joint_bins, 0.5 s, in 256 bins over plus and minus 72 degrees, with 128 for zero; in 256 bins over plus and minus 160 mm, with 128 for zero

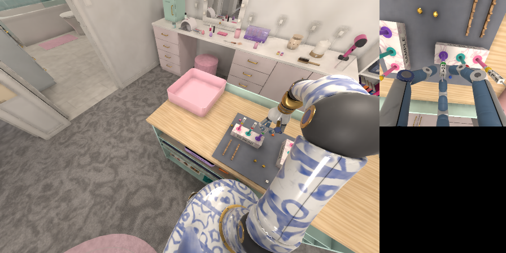R joints -24 24 -21 99 9 57 -66, 521 52 168, 3 -2 -100, 41 91 0, 27, tips 0 -21 146, 19 11 146, -18 11 146. Torso joints 504. Base. Camera -1 190 716, 47 31 -83, 55 -83 0

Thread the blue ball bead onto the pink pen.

128 127 128 124 127 133 130 52 128 128 128 128 128 128 128 128 128 128 128 128 128
